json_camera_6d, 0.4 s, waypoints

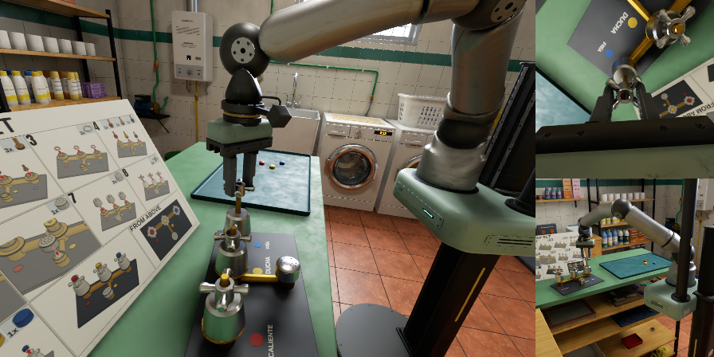R -53 15 467, -9 92 39, -68 23 -69, 31. Base. Camera 1210, 8 -92 -39
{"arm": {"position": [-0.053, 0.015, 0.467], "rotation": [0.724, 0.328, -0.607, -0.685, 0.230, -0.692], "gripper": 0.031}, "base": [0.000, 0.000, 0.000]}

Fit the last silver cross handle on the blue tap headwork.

{"arm": {"position": [-0.055, 0.026, 0.472], "rotation": [0.724, 0.328, -0.607, -0.685, 0.230, -0.692], "gripper": 0.000}, "base": [0.000, 0.000, 0.000]}
